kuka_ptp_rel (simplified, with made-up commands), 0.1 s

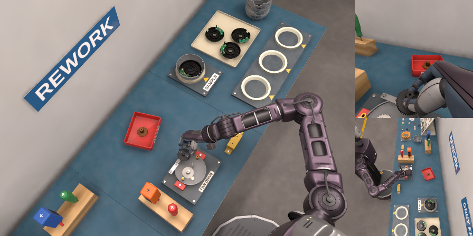R joints 81 57 -93 114 63 -33 75, 508 -81 100, -5 61 -79, 100 10 1, 4, tips 13 26 104, 13 48 105, 6 38 54, -9 36 48, -18 34 44. Torso joints 592. Base. Camera 254 180 1177, 31 -29 -91, -76 -65 -4

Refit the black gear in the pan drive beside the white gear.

PTP_REL {A1 -0.93, A2 1.04, A3 0.42, A4 2.39, A5 -2.15, A6 -0.53, A7 1.84}
GRIP(0.3)
